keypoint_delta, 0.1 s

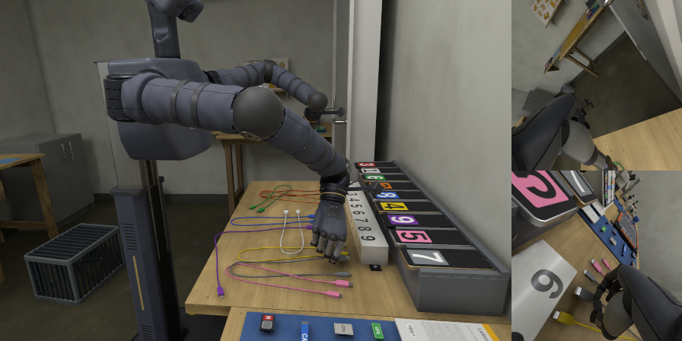R 151 420 668, -19 98 3, -14 0 -99, 0, tips 15 38 107, 19 50 108, 7 45 64, -10 42 57, -22 42 52. L 186 288 1285, -19 98 -2, 10 0 -100, 71, tips 15 12 123, 15 -104 124, 6 -43 74, -10 -40 67, -21 -39 60. Base. Camera 432, -1 28 96, 100 5 0

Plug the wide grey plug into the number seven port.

R501473520498499499498499499t504513492i503488491m500500500r500500500l500500500 L500500500500500496499500505t500500500i500498500m500500500r500500501l500500500 B500500500
